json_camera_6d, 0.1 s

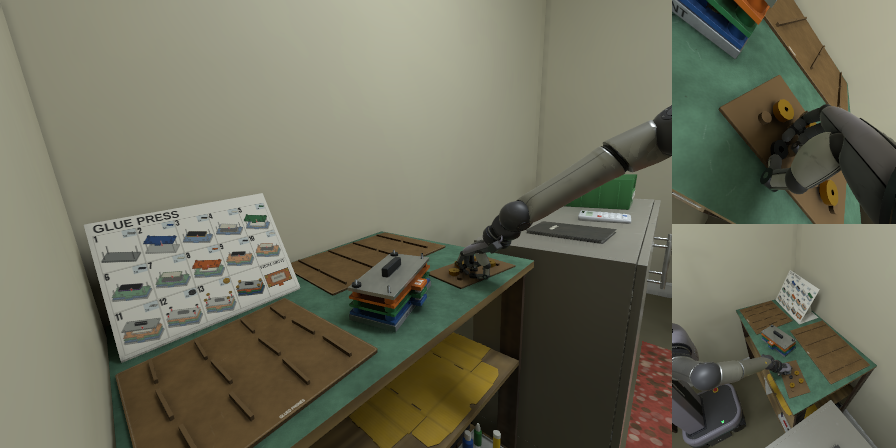R 365 142 800, 10 97 23, -55 -14 82, 13, tips 14 21 91, 14 57 92, 5 36 62, -8 34 55. Base. Camera 366, -10 -97 -24
{"arm": {"position": [0.365, 0.142, 0.800], "rotation": [-0.828, 0.209, -0.520, -0.552, -0.143, 0.822], "gripper": 0.013, "thumb": [0.014, 0.021, 0.091], "index": [0.014, 0.057, 0.092], "middle": [0.005, 0.036, 0.062], "ring": [-0.008, 0.034, 0.055]}, "base": [0.000, 0.000, 0.000]}

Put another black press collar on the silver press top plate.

{"arm": {"position": [0.365, 0.142, 0.800], "rotation": [-0.828, 0.209, -0.520, -0.552, -0.142, 0.822], "gripper": 0.008, "thumb": [0.015, 0.024, 0.091], "index": [0.014, 0.052, 0.092], "middle": [0.005, 0.036, 0.062], "ring": [-0.008, 0.034, 0.055]}, "base": [0.000, 0.000, 0.000]}
